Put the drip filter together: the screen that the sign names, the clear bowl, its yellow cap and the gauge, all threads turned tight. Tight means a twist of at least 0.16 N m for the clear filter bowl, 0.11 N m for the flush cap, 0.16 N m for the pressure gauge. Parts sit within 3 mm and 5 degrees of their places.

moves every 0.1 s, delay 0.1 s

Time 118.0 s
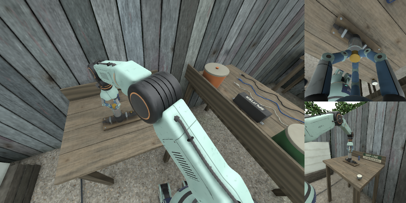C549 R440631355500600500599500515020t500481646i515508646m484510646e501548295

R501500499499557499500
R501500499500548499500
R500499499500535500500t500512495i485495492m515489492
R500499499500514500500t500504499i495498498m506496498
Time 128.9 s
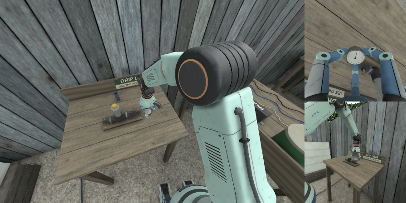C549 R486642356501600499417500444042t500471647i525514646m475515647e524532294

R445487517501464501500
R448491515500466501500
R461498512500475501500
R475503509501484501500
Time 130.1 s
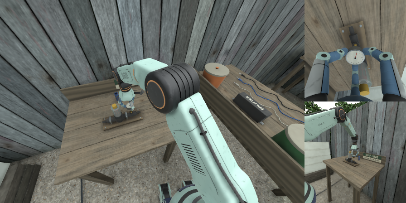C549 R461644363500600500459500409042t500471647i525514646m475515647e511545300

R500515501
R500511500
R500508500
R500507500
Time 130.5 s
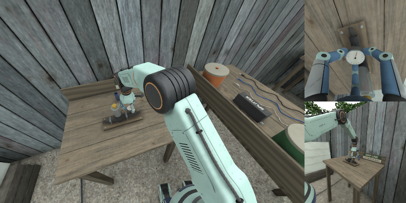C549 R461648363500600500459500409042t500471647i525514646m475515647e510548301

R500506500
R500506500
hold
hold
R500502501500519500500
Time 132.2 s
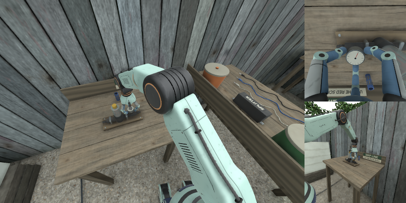C549 R461650363500600500401500486054t500464647i531517647m470518647e509548301

R499500500501442500500t500505500i496498500m504497500
R500500500501441501500m504497500
R500500500500445500500t500505500i496498500m504497500
R500500500500463500500t500505500i496498500m504497500
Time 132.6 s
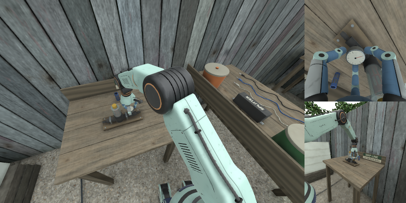C549 R461650363500600500446500416047t500469647i528516647m473516647e509548301

Rt500505500i499500500m504498500
R500500500500513500500t500501500m501499500
R500500500500536500500t500504498i494496498m506497498
R500500500500550500500t500509496i488492495m511493495
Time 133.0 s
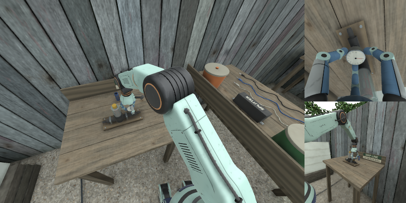C549 R461650363500600500443500418045t500470647i528516647m474515647e509548301

R500500500499556500500t500513495i483490493m515491493
R500500500499559500500i484491494
R500499500500558500500t500509497i488494496m511494496
R500499500500553500500t500503499i496498499m503498499
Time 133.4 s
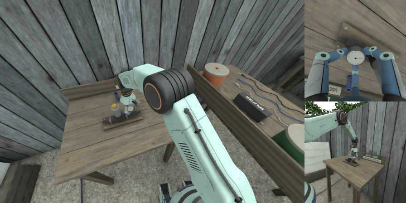C549 R461650363500600500401500487042t500471646i526515646m476514646e509548301

R499499500499544500500t500499500i501501500m499501500
R499499500500516500500t500497500i503502500m497502500
R500500500500486500500t500496500i504503500m496503500
R500500499500462500500
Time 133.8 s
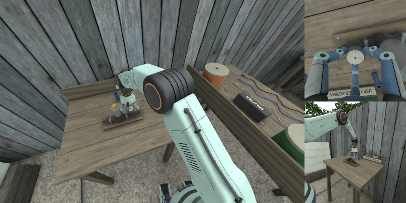C549 R461650363500600500404500529047t500468647i528516646m474515646e509548301

R500500500500449500500i501501500m497502500
R500500500500443500500t500499500m498501500
R500501500501442500500t500505500i496498500m504498500
R500500500501442500500m503498500
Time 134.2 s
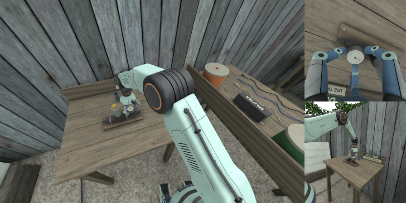C549 R461650363500600500411500455053t500466647i530517646m470517646e509548301

R500500500500445500500t500505500i496498500m504498500
R500500500500463500500t500505500i496498500m503498500
Rt500499500i501500500m503498500
R500500500500513500500t500502499i497498499
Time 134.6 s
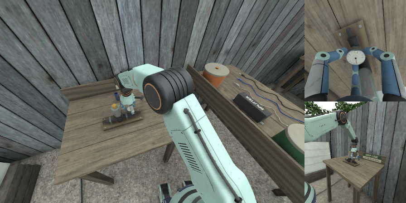C549 R461650363500600500457500410045t500470647i527516647m474515647e509548301

R500500500500536500500t500507497i491494497m508496497
R500500500500550500500t500513496i485491495m513492495
R500500500500556500500t500513496i484491494m514491494
R500500500499558500500
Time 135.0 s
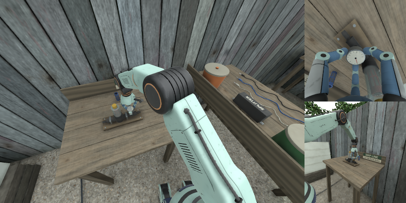C549 R461650363500600500415500447042t500471646i526515646m476515646e509548301

R500500500499558500500t500509497i488494496m510494496
R500500500500553500500t500503499i496498499m503498499
R499500500500544500500t500499500i501501500m499501500
R499500500500516500500t500497500i503502500m497502500
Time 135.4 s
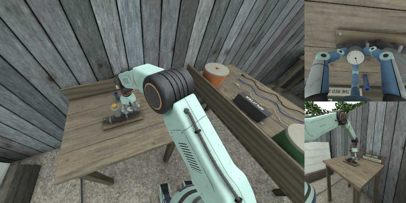C549 R461650363500600500403500525043t500470646i527515647m475514646e509548301

R500500500500486500500t500496500i504503500m496503500
R500500500500462500500
R500500500500448500500i502501500m497502500
R500500500500443500500t500498500
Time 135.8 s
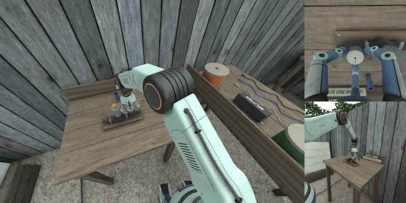C549 R461650363500600500400500496052t500466647i530517647m471517646e509548301

R500500500500442500500t500505500i495497500m504497500
R500500500500441501500t500505500m503497500
R500500500501445501500t500505500m504497500
R500500500501463500500i499500500m504498500
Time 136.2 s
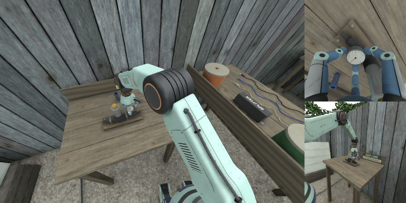C549 R461650363500600499438499422046t500469647i527516647m473515646e510548301

Rt500499500
R500500500500513500500t500505499i494496498m505498499
R500500500500536500500t500510497i488492495m510495496
R501500500499550500500t500514495i483490493m514491493
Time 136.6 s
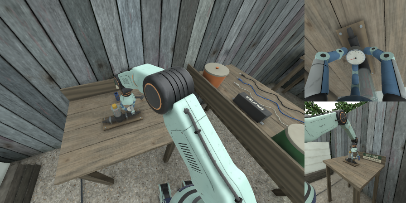C549 R461650363500600500435500424043t500471647i526515647m475515646e509548301

R500500500499556500500
R500500500500558500500
R500500500500558500500t500509497i488494496m510493496
R500500500499553500500t500503499i496498499m503498499
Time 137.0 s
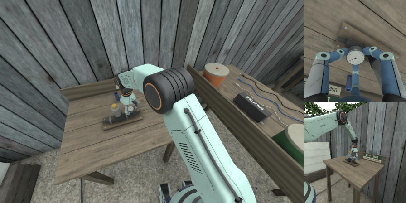C549 R461650363500600500401500488042t500471646i526515646m476515646e509548301

R500500500499543500500t500499500i501501500m499501500
R499500500500517500500t500497500i503502500m497502500
R499500500500486500500t500495500i504503500m496503500
R500500500500462500500
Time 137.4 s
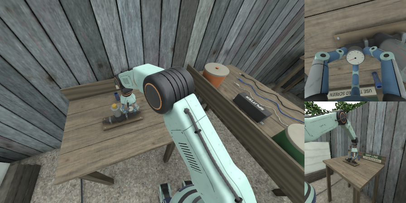C549 R461650363500600500404500529047t500468647i528516646m474516646e509548301

R500500500500448500500t500498500i502501500
R500500500501443500500t500499500m498500500
R500500499501441500500t500505500i496497500m503497501
R500500499500442500500
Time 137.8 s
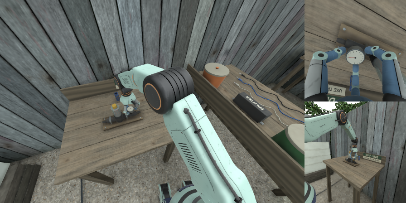C549 R461650363500600500416500445052t500466647i530517647m471517646e509548301

R500500500500446500500t500505500i496497500
R500500501500464500500t500501500i496498500m505497500
R500500500500483500500t500499500i499500500m505497500
R500500500500494500500t500503499i497498499m503498499
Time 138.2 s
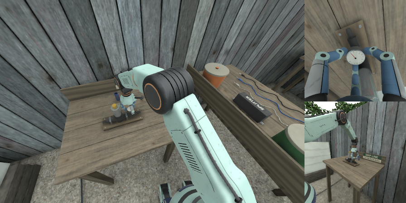C549 R461650363500600500457500410045t500469647i527516647m474515647e509548301

Rt500508498i491494497m509496496
Rt500512496i486491494m514493493
Rt500513496i484490493m516492493
R501500500500503500500
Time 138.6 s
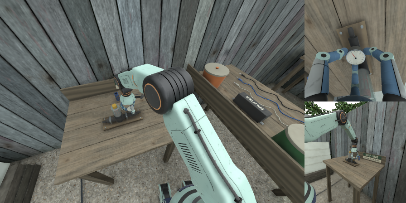C549 R461650363500600500459500409042t500472646i526516646m476513646e509548301

R501500500500519500500
R500500500500538500500
R500500500500550500500t500511496
R500500499500555500500
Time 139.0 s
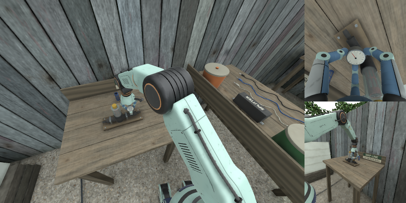C549 R461650363500600500421500439042t500472646i526516646m476514646e509548301

R500500499499557500500
R500500500499557500500t500509497i488493495m512494495
R500500500500553500500t500503499i496498499m504498499
R500500499500544500500t500499500i501501500m499501500
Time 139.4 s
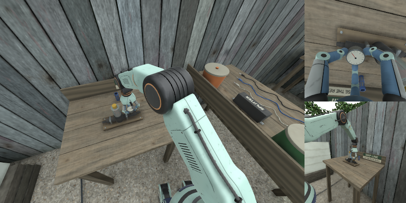C549 R461650363500600500403500525043t500471646i526516646m475514647e509548301

R499500499500516500500t500497500i503502500m497502500
R499500500500486500500t500495500i504503500m496503500
R499500500500462500500t500495500i505502500m495504500
R500500500500448501500i502501500
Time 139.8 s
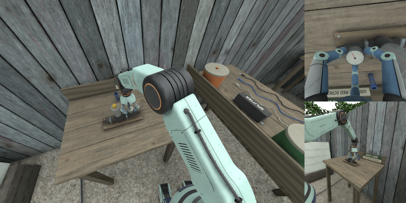C549 R461650363500600500400500507052t500466647i530518647m471516647e509548301

R501500500500443501500m498502500
R501500500501442500500t500505500i496497500m505498500
R500500500501441500500t500505500m505497500
R499500500500445500500t500505500i496497500
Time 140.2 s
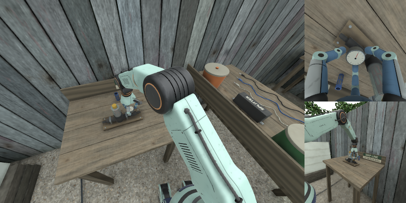C549 R461650363500600500430500428049t500468647i528517647m472516647e509548301

R500500501500463500500t500505500i496497500m504497500
Rt500505500i496498500m505497500
R500500500500514500500t500501500i499499500m501500500
R500500500500537500500t500504498i493496497m507497497
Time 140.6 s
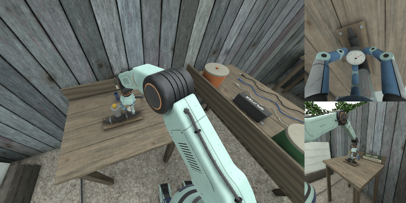C549 R461650363500600500449500414044t500471647i527516647m474515647e509548301

R500500500500550500500t500509497i487493495m512493495
R500500500500556500500t500513495i483491493m516490493
R500500500499557500500m515490494
R500500500499557500500t500509497i488494496m511493496
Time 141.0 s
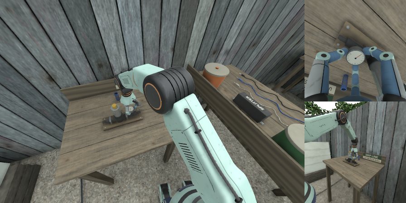C549 R461651363500600500403500476042t500471646i526515646m476515646e509548301

R500500500499554500500t500503499i496498499m504498499
R499499500500545500500t500499500i501501500m499501500
R499500500500516500500t500497500i503502500m497502500
R500500500500485500500t500495500i504503500m495503500
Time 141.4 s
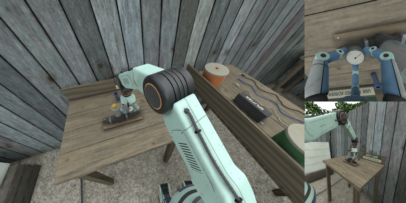C549 R461650363500600500405500533046t500469647i528515647m474516647e509548301

R500500500500462500500t500495500i504503500m494503500
R500500500500448500500i502502500m496502500
R500500500500443500500t500499500
R500500500501442500500t500505500i495497500m504497500
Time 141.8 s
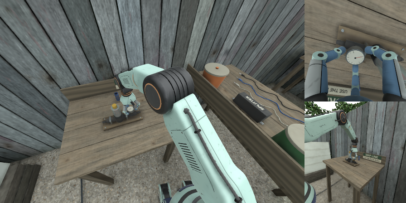C549 R461650363500600500406500465056t500464647i531518647m469518647e509548302

R500500500501442500500
R500500499500445500500t500505500
R500500500500463500500t500505500i495497500m504497500
Rt500503500i500500499m504497500
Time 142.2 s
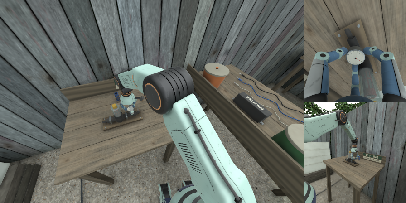C549 R461650363500600500454500411045t500470647i527516647m474515647e509548301

R500500500500513500500t500500499m505497500
R500500500500536500500t500505498i494495498m506497498
R500501500500550500500t500510497i486492496m510494496
R501500500500556500500t500514495i482490493m514491493
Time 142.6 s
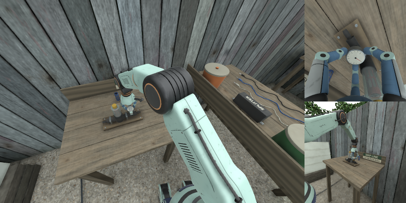C549 R461650363500600500415500447042t500471646i526515646m476514647e509548301

R500500500499558500500
R500500500499557500500t500510497i488493496m511493496
R500500500500553500500t500503499i496497499m504498499
R500500500500545500500t500499500i501501500m499501500
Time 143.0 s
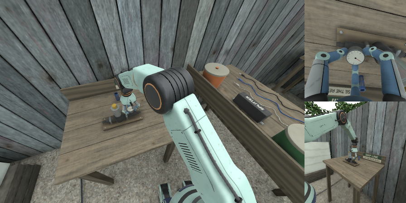C549 R461650363500600500403500525043t500470647i526515647m475514647e509548301

R499500500500517500500t500497500i503502500m497502500
R499500500500486500500t500495500i504503500m496503500
R500500500500462500500t500495500i505503500m494504500
R500500500500448500500i502501500m496502500
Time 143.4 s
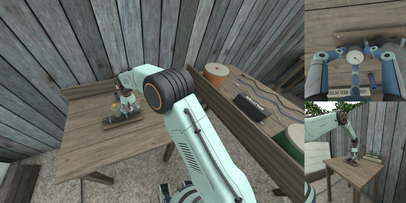C549 R461650363500600500400500507052t500466647i530517647m471517647e509548301

R500500500500443500500t500499500
R500500500500442500500t500505500i495497500m505497500
R500500500501442500500m505497500
R500500500501445500500t500505500
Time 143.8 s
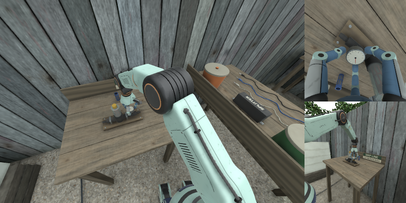C549 R461650363500600500430500429048t500468647i528516647m472516647e509548301

R500500499500463500500t500505500m505497500
Rt500505500i500500499m505497500
R500500500500513500500t500501499i499499499m502499499
R500501500500536500500t500505498i492495498m507496497
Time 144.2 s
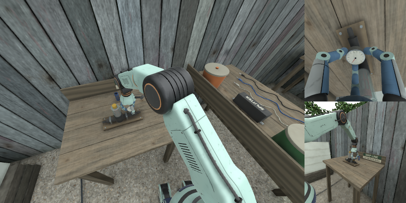C549 R461650363500600500449500414045t500470647i528516646m475515647e509548301

R501501500500550500500t500510496i486492495m512492494
R501500500499556500500t500513495i483491494m515490493
R500500500499558500500
R500500500500557500500t500509497i489493496m511493495
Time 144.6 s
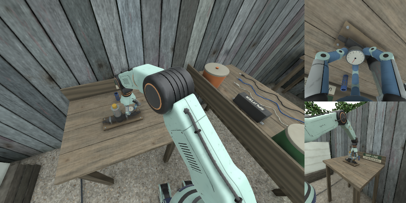C549 R461651363500600500403500477042t500471646i525515646m476515646e509548301

R500500500500553500500t500503499i496498499m504498499
R500500500500544500500t500499500i501501500m499501500
R500500500500516500500t500497500i503502500m497502500
R500500500500486500500t500495500i504503500m496502500
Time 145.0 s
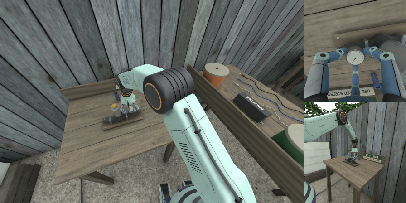C549 R461651363500600500404500528047t500468646i528516646m474516646e509548301

R500500500500463500500
R500500500500449500500i502501500m496502500
R500500500500443500500
R500500500500441500500t500504500i496497500m504497500
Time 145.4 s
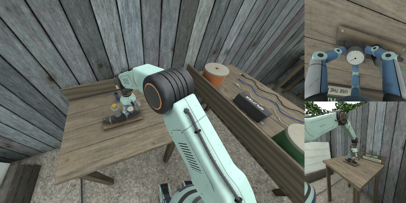C549 R461651363500600500406500465054t500465646i530518646m470518646e509548301

R500500500501441500500m504497500
R500500500501446500500t500504500
R500500500500464500500t500504500i496498500m504497500
R500500500500482500500t500504500i501500500m501500500
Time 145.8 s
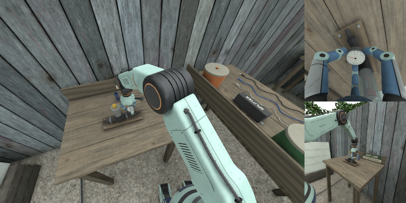C549 R461651363500600500455500411045t500469646i527516647m474515647e509548302

Rt500501500i499499500m501500500
Rt500504498i493495497m507497497
Rt500508497i486491495m514493495
Rt500511496i484490493m517492493
R500500500500503500500i485491494
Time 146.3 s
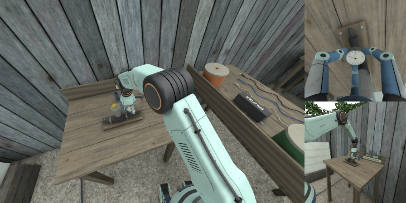C549 R461651363500600500459500409042t500471646i526514646m475514646e509548301

R500499500500519500500
R500499500500538500500i485492494m515493494
R500500500500550500500
R500500500499555500500
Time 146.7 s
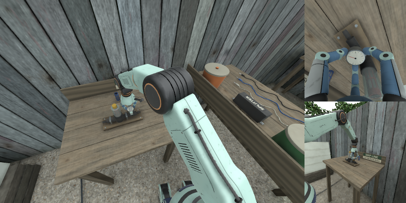C549 R461651363500600500415500447042t500471646i526514646m475514646e509548301

R500500500499557500500
R500500500500557500500t500508498i488495496m511494496
R500499500500553500500t500503499i496498499m504498499
R500499500500545500500t500499500i501501500m499501500
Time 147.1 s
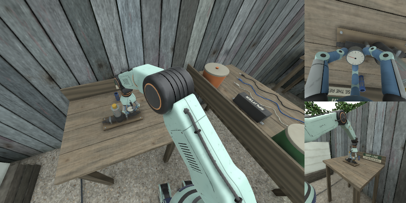C549 R461651363500600500401500516043t500471646i526514646m475514646e509548301

R499500500500517500500t500497500i503502500m497502500
R499500500500486500500t500496500i503502500m496502500
R500500500500462500500
R500500500500448500500
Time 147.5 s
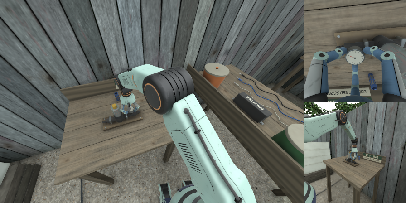C549 R461651363500600500400500496051t500466646i530516646m471516646e509548301

R500500500500443500500t500499500i501501500m498501500
R500500500500442500500t500504500i495498500m504498500
R500500500500442500500i495498500
R500500500500446501500
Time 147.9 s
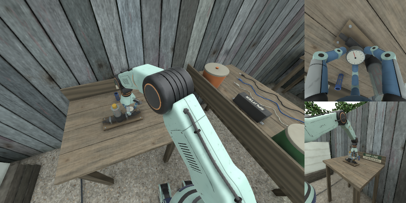C549 R461651363500600500438500422046t500469646i527516647m474515646e509549302

R500500500500463501500t500504500i501500500m504498500
Rt500499500i499499500m501500500
R500500500500513500500t500504499i493495498m506497498
R500501500500536499500t500508497i486491495m512494495
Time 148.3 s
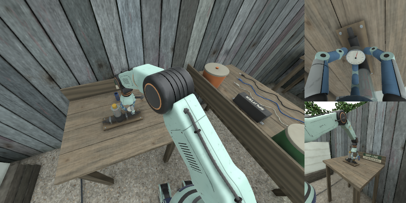C549 R461651363500600499449499414045t500470646i527515647m475515647e509548302

R500501500500549499500t500512496i483491493m515490493
R500500500500556500500
R501500500500558500500
R501500500499558500500t500508497i488494496m510493496
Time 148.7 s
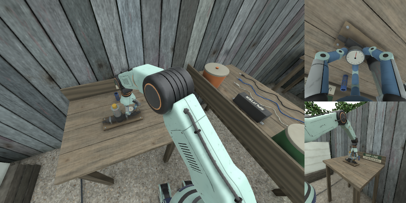C549 R461651363500600500403500476042t500471646i526514646m476514646e509548301

R500500500499554500500t500503499i496498499m504498499
R500500500500544500500t500499500i501500500m499501500
R500500500500516500500t500497500i503501500m497502500
R500500500500486500500t500496500i504502500m496502500
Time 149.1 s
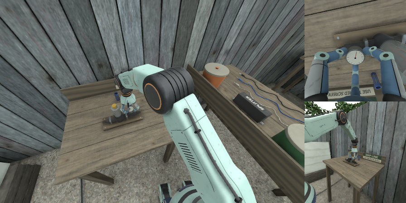C549 R461651363500600500404500529047t500468646i528515647m474516646e509548301

R500500500500462500500
R500500500500448500500
R500500500500442500500t500499500i501501500m498501500
R500500500501442500500t500504501i495498500m503498501
